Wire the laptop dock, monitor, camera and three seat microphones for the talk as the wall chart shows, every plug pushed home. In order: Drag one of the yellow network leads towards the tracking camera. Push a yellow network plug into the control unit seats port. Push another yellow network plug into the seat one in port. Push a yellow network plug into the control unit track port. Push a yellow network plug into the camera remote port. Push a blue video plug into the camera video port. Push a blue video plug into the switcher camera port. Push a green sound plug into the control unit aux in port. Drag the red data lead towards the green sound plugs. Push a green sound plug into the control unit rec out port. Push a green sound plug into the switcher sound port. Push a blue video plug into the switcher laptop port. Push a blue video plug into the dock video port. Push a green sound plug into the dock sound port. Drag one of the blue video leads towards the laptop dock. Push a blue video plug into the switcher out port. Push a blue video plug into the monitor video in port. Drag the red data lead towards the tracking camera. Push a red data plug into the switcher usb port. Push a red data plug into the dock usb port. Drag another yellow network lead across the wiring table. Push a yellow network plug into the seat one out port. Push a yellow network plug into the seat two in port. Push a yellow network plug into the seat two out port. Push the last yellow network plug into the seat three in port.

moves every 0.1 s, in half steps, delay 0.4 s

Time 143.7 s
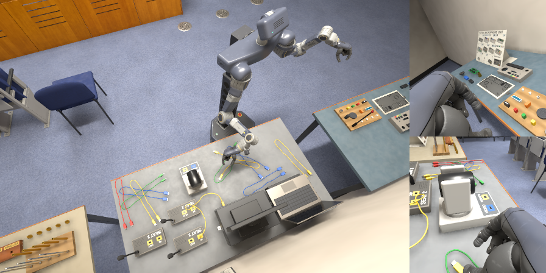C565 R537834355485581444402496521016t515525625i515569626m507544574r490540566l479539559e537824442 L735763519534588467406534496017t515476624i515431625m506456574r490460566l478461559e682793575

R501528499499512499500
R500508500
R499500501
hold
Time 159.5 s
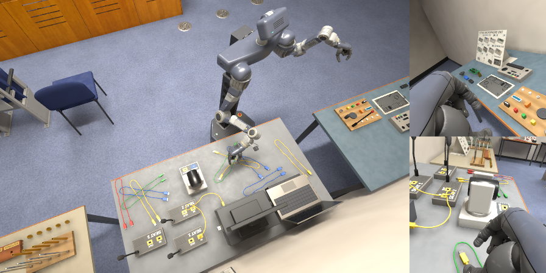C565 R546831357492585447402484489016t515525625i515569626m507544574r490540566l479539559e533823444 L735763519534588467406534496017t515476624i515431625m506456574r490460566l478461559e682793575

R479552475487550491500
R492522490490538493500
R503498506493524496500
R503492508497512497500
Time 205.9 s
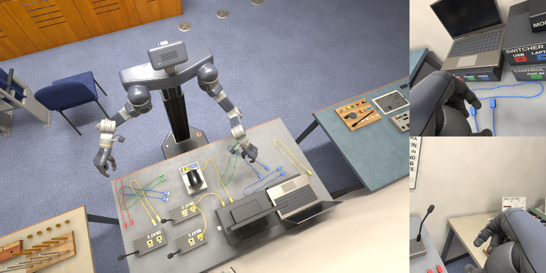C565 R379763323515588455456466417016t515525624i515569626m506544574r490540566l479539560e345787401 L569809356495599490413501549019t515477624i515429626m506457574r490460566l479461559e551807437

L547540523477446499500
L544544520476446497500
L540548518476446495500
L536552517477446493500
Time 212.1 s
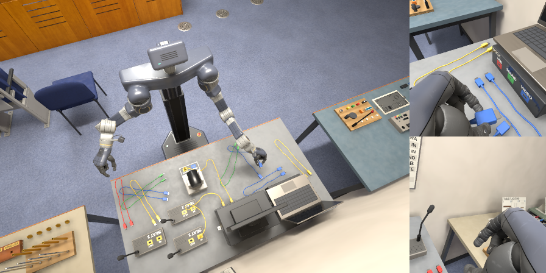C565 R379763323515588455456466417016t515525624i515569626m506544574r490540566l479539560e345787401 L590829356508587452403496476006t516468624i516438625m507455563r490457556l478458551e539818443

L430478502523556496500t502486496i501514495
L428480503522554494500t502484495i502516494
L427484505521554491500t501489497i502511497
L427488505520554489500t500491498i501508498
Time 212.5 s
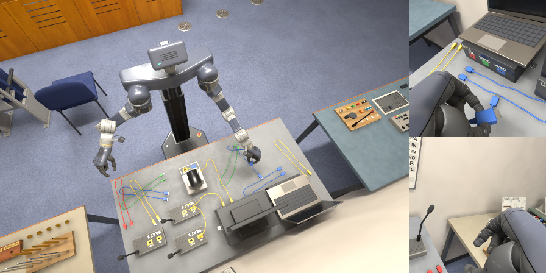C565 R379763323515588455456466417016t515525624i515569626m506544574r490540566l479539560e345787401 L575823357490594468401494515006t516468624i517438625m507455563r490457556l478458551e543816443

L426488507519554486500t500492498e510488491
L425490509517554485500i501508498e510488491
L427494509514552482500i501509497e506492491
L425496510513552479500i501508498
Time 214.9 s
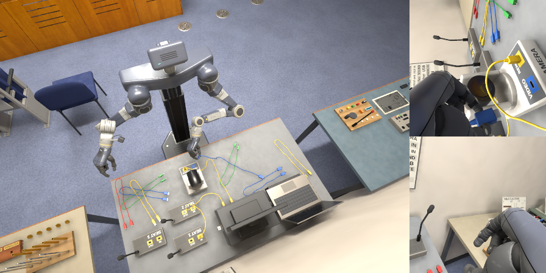C565 R379763323515588455456466417016t515525624i515569626m506544574r490540566l479539560e345787401 L487828367544565438581502559007t516469624i515438625m507455563r490457556l478458551e555808445

L496534490t501482494i503518494
L499512497t500489496i502511496
Lt500493498i501507498
hold
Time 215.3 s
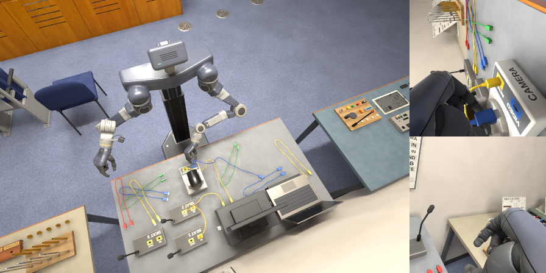C565 R379763323515588455456466417016t515525624i515569626m506544574r490540566l479539560e345787401 L480843363530562427593500538006t516468624i515438625m507455563r490457556l478458551e558804445

hold
hold
L502498501
L502496501
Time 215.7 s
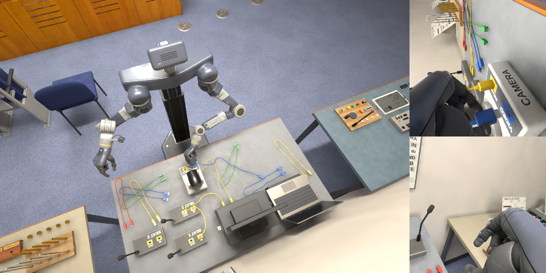C565 R378763323515588455456466417016t515525624i515569626m506544574r490540566l479539560e345787401 L479846362529562427593500538007t516469624i515437625m507455563r490457556l478458551e557806445

L502496501
hold
hold
L501508503495500496500
L501516503492500493500
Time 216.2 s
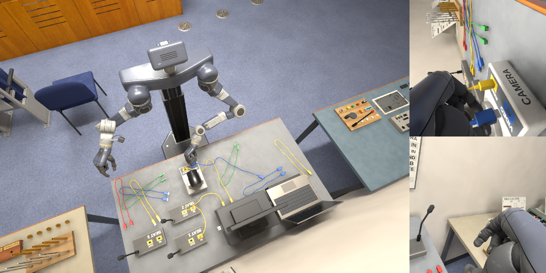C565 R379763323515588455456466417016t515525624i515569626m506544574r490540566l479539560e345787401 L479845362529562427593500538007t516469624i515437625m507455563r490457556l478458551e557805445

L501516503492500493500
L499514502493500495500
L501512503495500496500
L501510503
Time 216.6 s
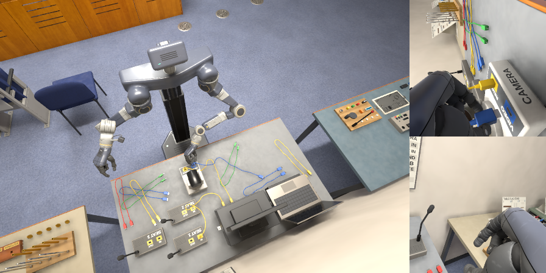C565 R379763323515588455456466417016t515525624i515569626m506544574r490540566l479539560e345787401 L479846362530561426593500538007t516469624i515437625m507455563r490457556l478458551e556806445

L501506503
L501506503
hold
hold
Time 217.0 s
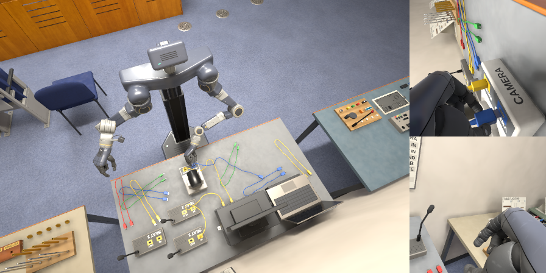C565 R378763323515588455456466417016t515525624i515569626m506544574r490540566l479539560e345787401 L479849362533556424593497538007t516469624i515437625m507455563r490457556l478458551e554809448

Lt501490497i501510497
Lt502487496i502512496
L502502501t502482494i503517494
L504506502t503473489i505526488
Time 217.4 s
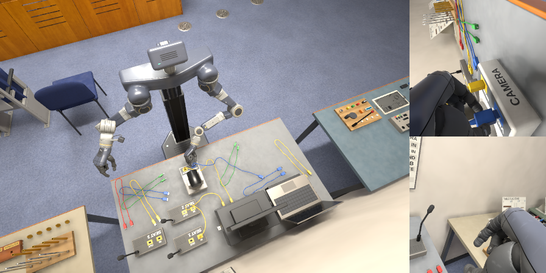C565 R378763323515588455456466417016t515525624i515569626m506544574r490540566l479539560e345787401 L479850362533555423593497538007t515469624i515437625m507455563r490457556l478458551e554810449

L508510501t504467485i506531484
L510512502t505468485i506532484
L510514502
L512518503
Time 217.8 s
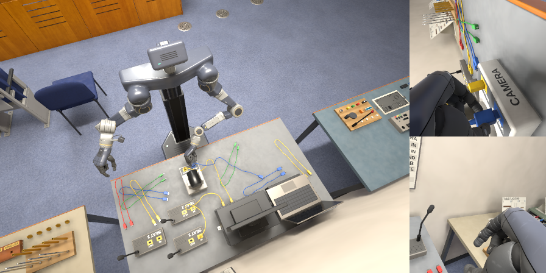C565 R379763323515588455456466417016t515525624i515569626m506544574r490540566l479539560e345787401 L479850362533555423593497538007t515468624i515438625m507455563r490457556l478458551e554810449

L514520503t506469486
L514520502
L515522500t505469486
L517524500
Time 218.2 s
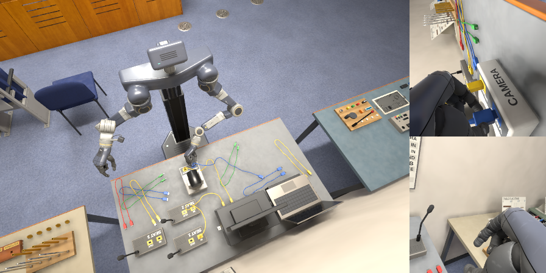C565 R378763323515588455456466417016t515525624i515569626m506544574r490540566l479539560e345787401 L479851362532555423593498537005t514467623i516437625m507455563r490457556l478458551e554810450

L517524500
hold
hold
hold
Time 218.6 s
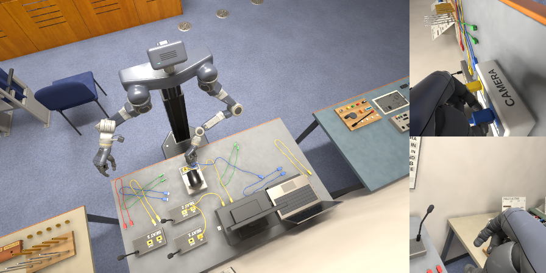C565 R378763323515588455456466417016t515525624i515569626m506544574r490540566l479539560e345787401 L480852362532555422593499537005t513466623i515436625m507455563r490457556l478458551e554810451

L511510500
L506504500
L504500502
L501496503
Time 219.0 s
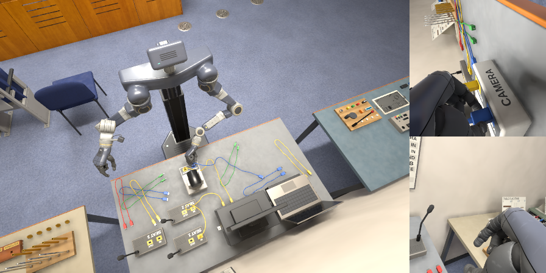C565 R378763323515588455456466417016t515525624i515569626m506544574r490540566l479539560e345787401 L480853362531555422593499537004t512464622i515435625m507455563r490457556l478458551e554810452

hold
L503498503
hold
hold
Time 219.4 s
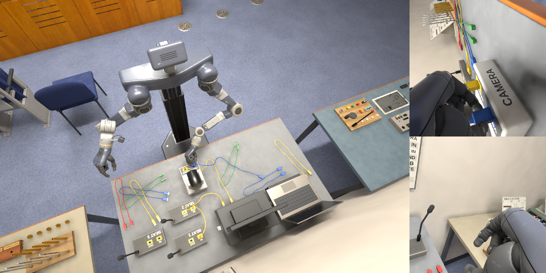C565 R379763323515588456456466417016t515525624i515569626m506544574r490540566l479539560e345787401 L480853362532556423593498537004t514465623i516435625m507455563r490457556l478458551e554810450

L503500503t503477490i504527489
Lt501492498i501510498
Lt500501500i500499500
Lt500502500i501498500
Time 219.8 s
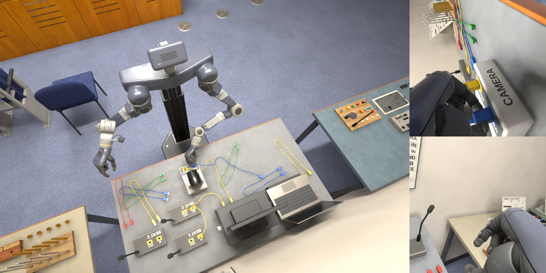C565 R378763323515588455456466417016t515525624i515569626m506544574r490540566l479539560e345787401 L480853362532556424593498538004t515465623i516436625m507455563r490457556l478458551e554810450

L500496504t501503500i501497500
L498492510t500504500i500497500
L495482517t501509501i500495500m500501505r500502504l501502502
L494472521t500508501i499497500m500502507r500501503l501502503
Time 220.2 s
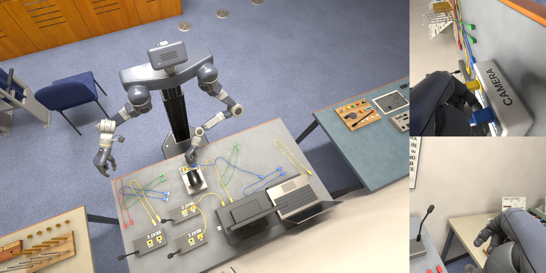C565 R379763323515588455456466417016t515525624i515569626m506544574r490540566l479539560e345787401 L480853362533556424593497538007t514467623i516433626m507455563r490457556l478458551e554810450

L498456516502500501500i499500500m500502508r500502507l501502506
L509438510503498503500m499500506r500500504l500501505
L527414509509486510500t500501500i500501500m499499504r500500502
L545400512515474517500t500501500m500500502r500500502l500500502
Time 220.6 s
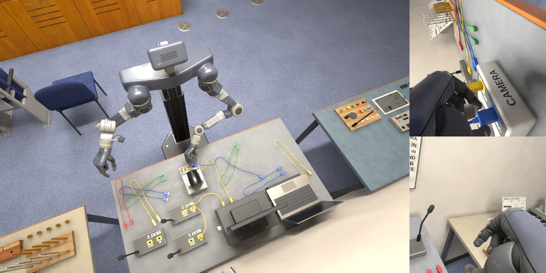C565 R379763323515588455456466417016t515525624i515569626m506544574r490540566l479539560e345787401 L479850364533556424593497538015t515473624i516429626m507456565r490458558l478459552e554810450

L558400517517462522500m500499502r500500502l501500502
L567406521518454525500e507494505
L575414524517452526500r500500502
L581422524513450527500
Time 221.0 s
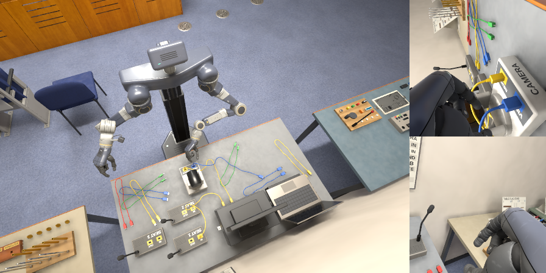C565 R379763323515588455456466417016t515525624i515569626m506544574r490540566l479539560e345787401 L483835367535561429590500544018t515476624i515429626m506457573r490459562l478461558e558805448

L584430528510450528500r500501501
L586432528508450529500
L589436530505448530500
L592438533502448531500e506498517
